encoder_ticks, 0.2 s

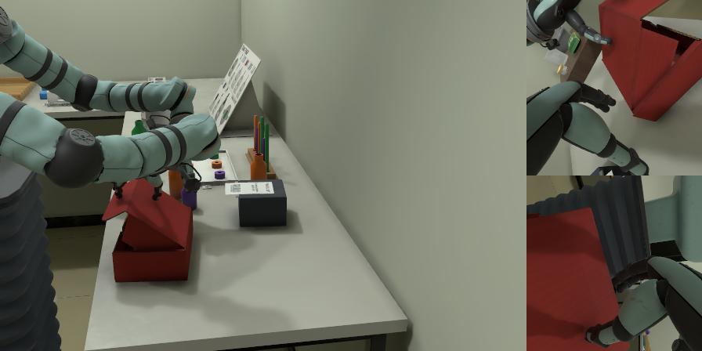R joints 60 20 -58 68 153 -120 -95, 372 12 919, -19 49 -85, -98 -6 18, 59, tips 12 3 104, 18 75 105, 4 75 106. L joints 37 40 -34 93 97 -80 -35, 479 142 895, 19 1 -98, -1 100 0, 80, tips 12 7 104, 18 -85 106, 3 -85 105. Torso joints 315. Base. Camera 495 -1180 1383, 11 93 -34, 99 -11 0
2728,2279,1385,2820,3791,682,963,59,12,3,104,18,75,105,4,75,106,2465,2501,1656,3106,3154,1143,1652,80,12,7,104,18,-85,106,3,-85,105,315,0,0,2048

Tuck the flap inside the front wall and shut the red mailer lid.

2728,2279,1385,2821,3790,682,963,60,13,2,104,18,75,105,4,75,106,2563,2396,1604,2935,3176,1126,1707,80,13,7,105,18,-85,106,3,-86,105,315,0,0,2048
